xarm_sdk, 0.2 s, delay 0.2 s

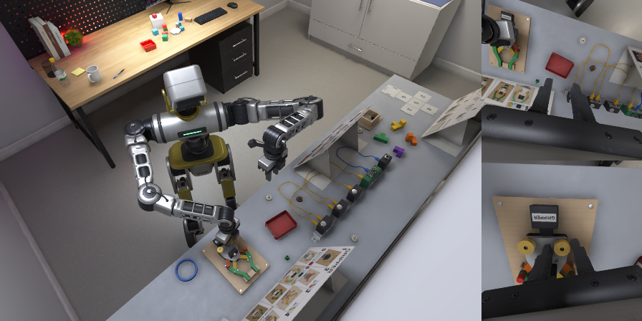R 451 57 53, 0 0 -100, -70 71 0, 33. L 370 260 347, 0 0 -100, -54 84 0, 31. Base. Camera 1029 25 1303, -62 11 -78, 24 97 -5
right.set_servo_cartesian([450.9, 56.7, 53.3, 179.9, 0.0, -135.3])
right.set_gripper_position(253)
left.set_servo_cartesian([369.5, 260.4, 346.8, 179.9, -0.2, -147.4])
left.set_gripper_position(240)
base.move(0.0, 0.0, 0.0)

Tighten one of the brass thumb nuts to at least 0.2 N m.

right.set_servo_cartesian([451.1, 56.7, 53.3, 179.9, 0.0, -135.6])
right.set_gripper_position(0)
base.move(-0.1, 0.0, 0.0)
